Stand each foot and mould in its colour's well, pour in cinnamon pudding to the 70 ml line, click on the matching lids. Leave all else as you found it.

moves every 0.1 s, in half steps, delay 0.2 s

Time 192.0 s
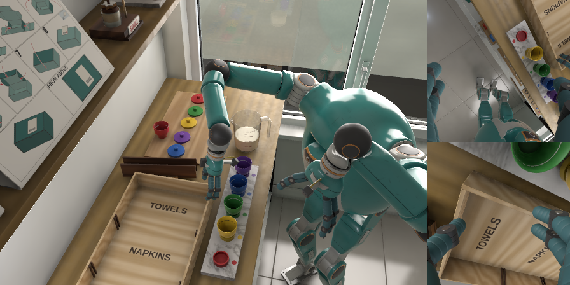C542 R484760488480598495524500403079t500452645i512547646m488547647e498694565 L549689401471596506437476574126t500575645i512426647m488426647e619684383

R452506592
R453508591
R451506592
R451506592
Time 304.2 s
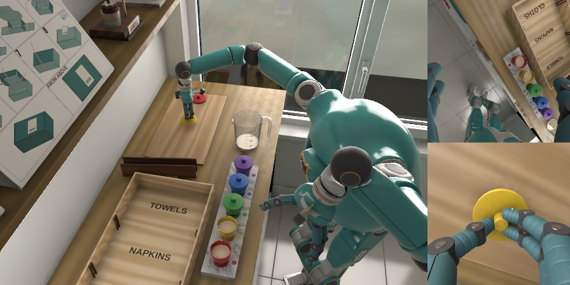C542 R464769596500600500524501403007t500488645i512512646m488512646e537708616 L537682379462592507437469571126t500575645i512426647m488426647e610682365

R522478401
R523488399498500499500
R524492396
R524492397e472506476
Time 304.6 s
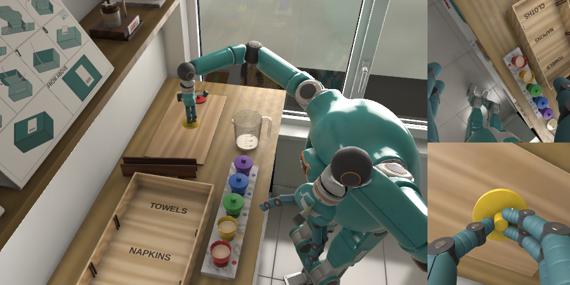C542 R470765574500600501524501403007t500488645i512512646m488512646e534708614 L537682379462592507437469571126t500575645i512426647m488426647e610682365

R524490397
R524492397
R523492399
R525492398
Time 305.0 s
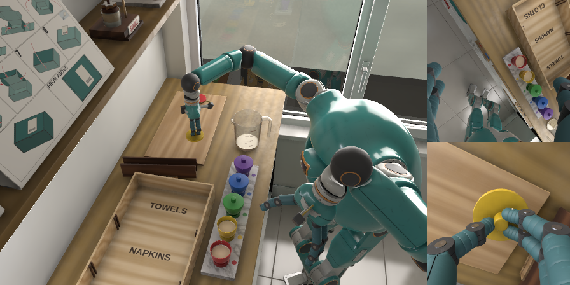C542 R475763551500600501525501403007t500488645i512512646m488512646e527710607 L537682379462592507437469571126t500575645i512426647m488426647e610682365

R525492398
R524490397497500501500
R524490397e459506436
R525492398e460502430
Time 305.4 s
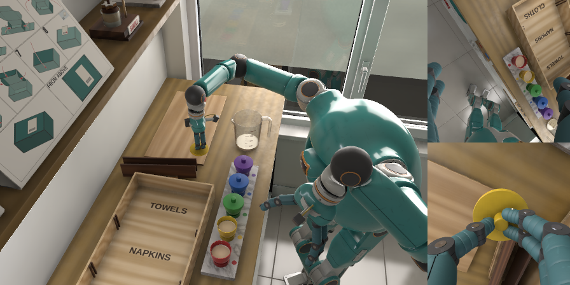C542 R480761529500600500525500403007t500488645i512512646m488512646e517714596 L537682379462592507437469571126t500575645i512426647m488426647e610682365

R525492398
R523492399
R523490399498500499500
R524492400
